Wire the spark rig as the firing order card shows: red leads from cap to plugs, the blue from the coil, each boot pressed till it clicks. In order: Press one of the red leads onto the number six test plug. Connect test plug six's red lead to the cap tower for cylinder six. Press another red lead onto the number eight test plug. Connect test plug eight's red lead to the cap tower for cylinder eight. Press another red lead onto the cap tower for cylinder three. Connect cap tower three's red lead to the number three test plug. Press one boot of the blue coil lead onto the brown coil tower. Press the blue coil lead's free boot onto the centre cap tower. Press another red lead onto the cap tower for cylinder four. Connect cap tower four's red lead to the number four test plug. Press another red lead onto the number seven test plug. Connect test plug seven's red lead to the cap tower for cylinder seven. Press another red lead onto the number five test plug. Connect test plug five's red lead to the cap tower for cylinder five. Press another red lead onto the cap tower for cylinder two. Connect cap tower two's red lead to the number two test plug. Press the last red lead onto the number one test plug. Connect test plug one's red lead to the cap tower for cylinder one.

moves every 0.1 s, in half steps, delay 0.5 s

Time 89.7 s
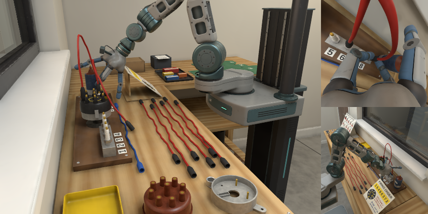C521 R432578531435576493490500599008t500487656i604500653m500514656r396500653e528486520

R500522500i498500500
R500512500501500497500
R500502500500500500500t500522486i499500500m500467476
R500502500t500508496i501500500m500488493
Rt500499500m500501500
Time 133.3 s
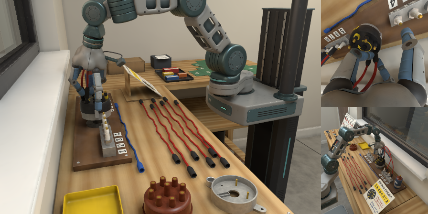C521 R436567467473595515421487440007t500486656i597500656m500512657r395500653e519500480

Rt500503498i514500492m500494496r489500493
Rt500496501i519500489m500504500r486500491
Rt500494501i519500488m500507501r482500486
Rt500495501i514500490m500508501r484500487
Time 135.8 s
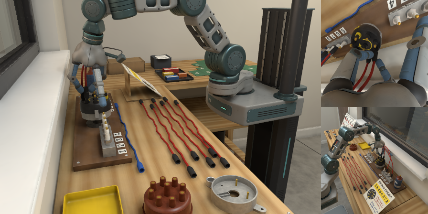C521 R437565467473595514421487440014t500483658i624500639m500516658r376500638e519499481

R497500499i493500505r507500505
R497504499t500529480i493500505r507500505
R497510499i493500505r507500505
R499516498i493500505r507500505
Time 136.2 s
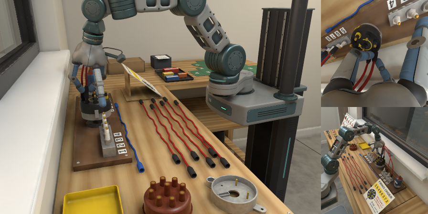C521 R437565467473595514421487440009t500486656i621500641m500514656r380500642e519499481

R499518498i493500505r507500504
R499518498i495500503r507500504
R497520499i499500500r507500504
R496522497500498500500i501500499r507500504
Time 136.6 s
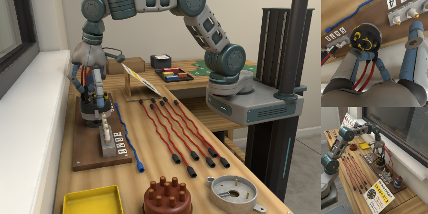C521 R437565467473595514421487440008t500487656i612500648m500514656r388500647e519499481

R496522497i498500501r506500503
Ri496500502
hold
hold
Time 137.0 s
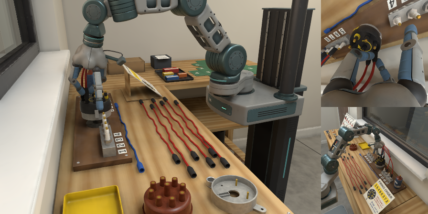C521 R437567467473595514421486440008t500487656i605500653m500514657r396500652e519499481

R499508498i497500501
R499502498t500528481i497500501m500459466
R499500498498500501500t500520487i504500498m500468476r493500497
R499502498498500501500t500505496i517500490m500488492r483500490
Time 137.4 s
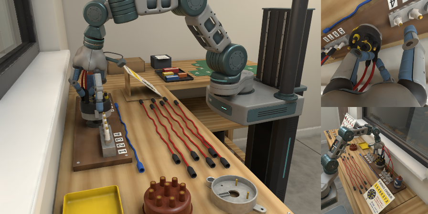C521 R437568467472595514422486440008t500487656i603500653m500514657r402500656e520499481

Rt500494501i519500488m500504500r482500488
Rt500493502i518500487m500506501r485500489
R500500500t500494502i511500491m500506501r484500486
Rm500504501r487500489
Rt500499500m500501500r490500490
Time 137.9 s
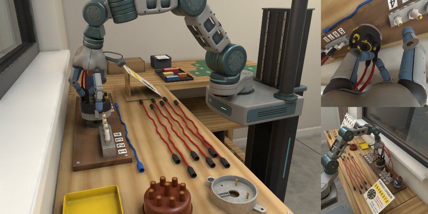C521 R437568467473595514422486440008t500487656i600500654m500514657r401500655e520499481

Rt500501500r494500494
Rt500501500r498500498
hold
R500498500r502500502
